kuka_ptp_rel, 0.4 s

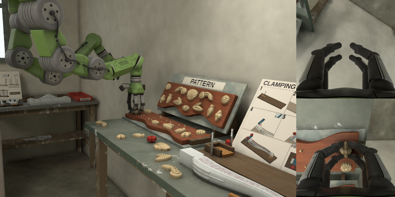R joints -25 22 43 36 43 -124 -23, 571 26 50, 1 0 -100, -1 100 0, 7, tips 19 -11 146, 18 12 146, -18 13 146, -18 -12 146. L joints 11 -12 59 85 39 -116 -38, 586 300 206, 59 12 -80, -37 92 -13, 19, tips 19 17 147, 18 -18 147, -18 -18 147, -18 17 147. Torso joints 745. Base. Camera -111 -1268 371, 50 85 -17, 87 -50 2

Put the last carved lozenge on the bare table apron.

R: PTP_REL {A1 0.06, A2 0.45, A3 -0.44, A4 -0.27, A5 -0.20, A6 0.36, A7 -0.27}
R: GRIP(0.0)
R: SET_thumb({thumb_x 0.7, thumb_y -10.1, thumb_z 4.8})
R: SET_index({index_x 0.0, index_y 14.0, index_z 7.8})
R: SET_middle({middle_x 0.0, middle_y 12.9, middle_z 7.2})
R: SET_ring({ring_x 0.0, ring_y -13.5, ring_z 7.4})
L: PTP_REL {A1 -0.03, A2 0.15, A3 -0.05, A4 -0.15, A5 -0.04, A6 0.03, A7 0.00}
L: GRIP(19.6)
